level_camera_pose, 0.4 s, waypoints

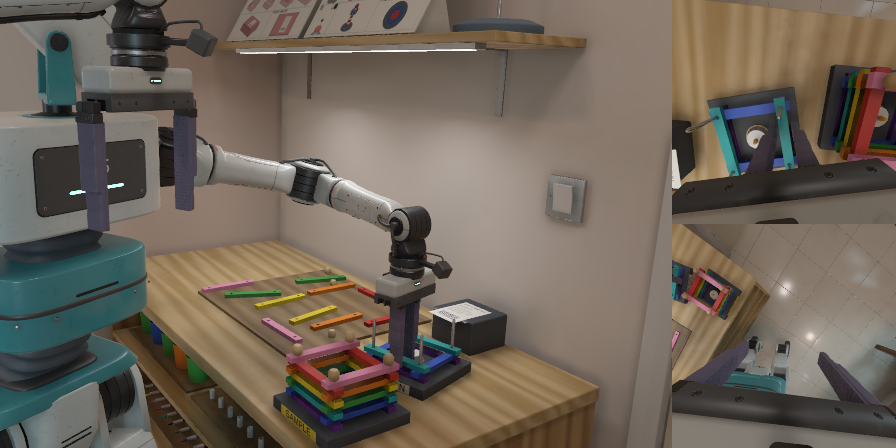R -224 166 765, 0 100 0, -49 0 -87, 128. L 141 518 1139, 0 100 0, -67 0 -74, 27. Base. Camera 572, 1 23 97, 100 -3 0
R444542441500600500451500413128 L535630535500600500433500426027 B500500500

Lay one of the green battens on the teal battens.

L535625535500600501434500425027
